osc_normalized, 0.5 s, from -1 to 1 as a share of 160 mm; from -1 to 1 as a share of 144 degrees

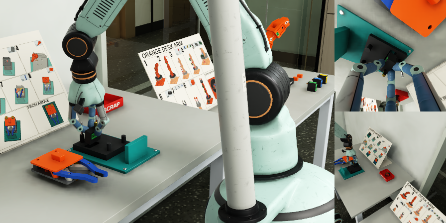R 412 46 921, 9 -18 -98, 100 1 9, 15, tips 0 -21 147, 8 9 144, -10 9 143. Base. Camera -450 970 1443, 52 -78 -35, -83 -56 1

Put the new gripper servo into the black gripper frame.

[0.012, 0.003, -0.049, -0.005, -0.005, 0.000, 1.00, 0.000, 0.000, 0.000, 0.000, 0.000, 0.000, 0.000, 0.000, 0.000, 0.000, 0.000, 0.000]
